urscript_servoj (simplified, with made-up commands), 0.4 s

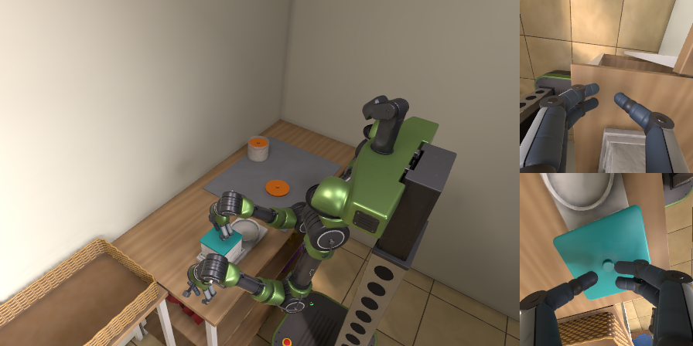R joints -54 41 84 -39 -104 -128, 490 232 954, 0 0 -100, -97 26 0, 21, tips 0 -19 129, 12 18 131, -12 18 131. L joints 43 3 130 26 -101 151, 395 452 883, 0 0 -100, 100 2 0, 21, tips 0 20 145, 12 -18 146, -12 -18 146. Torso joints 529. Base. Camera -120 918 2009, 42 -66 -63, -82 -57 5
right: servoj([-0.9455, 0.7189, 1.4598, -0.6722, -1.8187, -2.2257])
right: rq_move(213)
right: set_thumb([0.000, -0.019, 0.129])
right: set_index([0.012, 0.018, 0.131])
right: set_middle([-0.012, 0.018, 0.131])
left: servoj([0.7540, 0.0588, 2.2760, 0.4515, -1.7562, 2.6312])
left: rq_move(213)
left: set_thumb([0.000, 0.020, 0.145])
left: set_index([0.012, -0.018, 0.146])
left: set_middle([-0.012, -0.018, 0.146])
set_torso([0.529])
set_base([0.000, 0.000, 0.0000])

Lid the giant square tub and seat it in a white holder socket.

right: servoj([-0.9418, 0.7067, 1.4540, -0.6603, -1.8087, -2.2148])
right: rq_move(214)
left: set_index([0.012, -0.019, 0.146])
left: set_middle([-0.012, -0.019, 0.146])
set_base([0.000, 0.000, 0.0004])
